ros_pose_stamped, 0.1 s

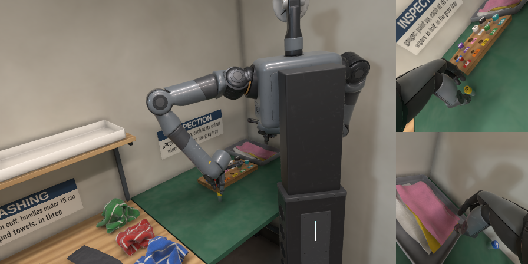R 512 6 113, 10 6 -99, 82 -56 5, 11, tips 17 27 124, 25 66 125, 6 43 74, -13 40 67. L 130 325 68, 0 0 -100, -95 -31 0, 36, tips 17 -20 124, 26 -73 124, 6 -73 125, -13 -40 67. Base. Camera -1007 341 770, 94 4 -34, -1 -99 -13
right_pose: {position: {x: 0.5116, y: 0.0056, z: 0.1128}, orientation: {x: -0.882, y: -0.467, z: -0.058, w: 0.003}}
right_gripper: {position: 0.0114}
right_thumb: {thumb_x: 0.0165, thumb_y: 0.0269, thumb_z: 0.1237}
right_index: {index_x: 0.0252, index_y: 0.0662, index_z: 0.1253}
right_middle: {middle_x: 0.0056, middle_y: 0.0435, middle_z: 0.0744}
right_ring: {ring_x: -0.0131, ring_y: 0.0401, ring_z: 0.0669}
left_pose: {position: {x: 0.1299, y: 0.3247, z: 0.0685}, orientation: {x: -0.809, y: 0.588, z: 0.000, w: 0.000}}
left_gripper: {position: 0.0364}
left_thumb: {thumb_x: 0.0169, thumb_y: -0.0203, thumb_z: 0.1237}
left_index: {index_x: 0.0259, index_y: -0.0732, index_z: 0.1243}
left_middle: {middle_x: 0.0056, middle_y: -0.0732, middle_z: 0.1248}
left_ring: {ring_x: -0.0131, ring_y: -0.0402, ring_z: 0.0666}
base: {forward: 0.0000, left: 0.0000, turn_left: 0.000}

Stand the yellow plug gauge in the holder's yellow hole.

right_pose: {position: {x: 0.5113, y: 0.0055, z: 0.1130}, orientation: {x: -0.883, y: -0.466, z: -0.059, w: 0.002}}
right_gripper: {position: 0.0117}
right_thumb: {thumb_x: 0.0166, thumb_y: 0.0265, thumb_z: 0.1240}
right_index: {index_x: 0.0248, index_y: 0.0663, index_z: 0.1252}
right_middle: {middle_x: 0.0056, middle_y: 0.0435, middle_z: 0.0745}
right_ring: {ring_x: -0.0133, ring_y: 0.0401, ring_z: 0.0670}
left_pose: {position: {x: 0.1318, y: 0.3232, z: 0.0587}, orientation: {x: -0.809, y: 0.588, z: 0.000, w: -0.002}}
left_gripper: {position: 0.0365}
left_thumb: {thumb_x: 0.0170, thumb_y: -0.0202, thumb_z: 0.1237}
left_index: {index_x: 0.0255, index_y: -0.0733, index_z: 0.1243}
left_middle: {middle_x: 0.0056, middle_y: -0.0733, middle_z: 0.1248}
left_ring: {ring_x: -0.0132, ring_y: -0.0402, ring_z: 0.0667}
base: {forward: 0.0001, left: 0.0000, turn_left: 0.000}
